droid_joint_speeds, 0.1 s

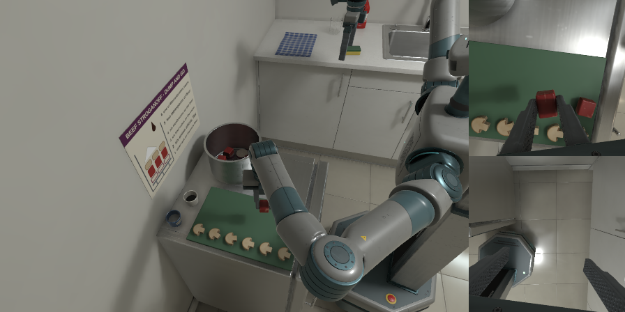R joints -15 131 39 109 -47 92 -140, 450 -354 343, 0 0 -100, 0 -100 0, 128. L joints 120 65 -113 116 -77 88 -17, 508 385 117, 0 0 -100, -91 -42 0, 34. Torso joints 621. Base. Camera 282 869 939, 38 -57 -73, -88 -48 -9

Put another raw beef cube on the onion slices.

[0.00, 0.00, 0.00, 0.00, 0.00, 0.00, 0.00, 0.00, 0.02, -0.50, 0.09, -0.56, 0.24, 0.07, 0.33, 0.75, 0.000, 0.000, 0.000, 0.00]
